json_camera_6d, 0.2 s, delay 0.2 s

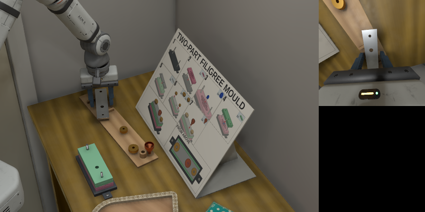R -181 -14 1667, 1 77 64, -99 10 -10, 49. Base. Camera 1093, 0 -76 -65
{"arm": {"position": [-0.181, -0.014, 1.667], "rotation": [0.142, 0.635, -0.759, -0.990, 0.097, -0.104], "gripper": 0.049}, "base": [0.000, 0.000, 0.000]}

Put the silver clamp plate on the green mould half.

{"arm": {"position": [-0.181, -0.014, 1.667], "rotation": [0.143, 0.638, -0.756, -0.990, 0.092, -0.109], "gripper": 0.009}, "base": [0.000, 0.000, 0.000]}
